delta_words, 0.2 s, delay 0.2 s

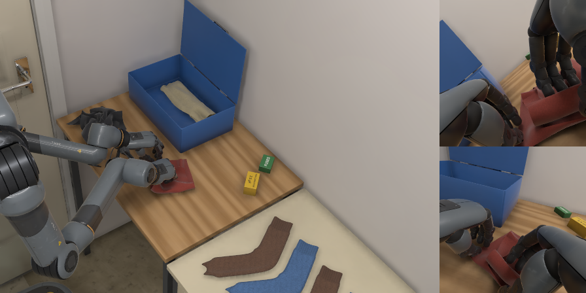R -109 1401 1270, -25 90 37, 83 0 56, 34, tips 17 22 124, 26 72 124, 6 72 125, -15 72 121. L -118 1420 1364, 31 94 13, -85 34 -40, 4, tips 17 -37 124, 24 -57 124, 6 -57 124, -13 -57 121. Base. Camera 2242, 5 70 71, 100 -7 0

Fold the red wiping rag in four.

R right 1 tipaway 0 close 12t500508500i500494500m500493500r500493500 L down 3 away 1 tipaway 0 open 3t500503500i500500500m500500500r500500500 B500500500
